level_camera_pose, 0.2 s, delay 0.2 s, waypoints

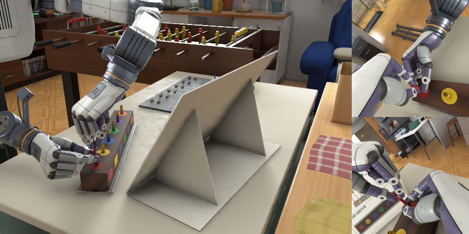R -184 375 645, 95 27 18, 19 0 -98, 0, tips 15 36 124, 16 54 126, 7 45 63, -10 42 56, -22 41 51. L -179 339 647, 0 100 0, 82 0 57, 0, tips 15 -39 124, 16 -55 125, 7 -45 63, -10 -43 56, -22 -41 51. Base. Camera 448, 0 40 92, 100 0 0
R454594411595527518519500402000t500500500i500500500m500500500r500500500l500500500 L455585412500600500582500557000t500500500i500500500m500500500r500500500l500500500 B500500500

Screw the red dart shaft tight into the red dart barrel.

R454594411594528519520500402001t501510497i501491497 L455585412501600500597499476000t500492498i501508497
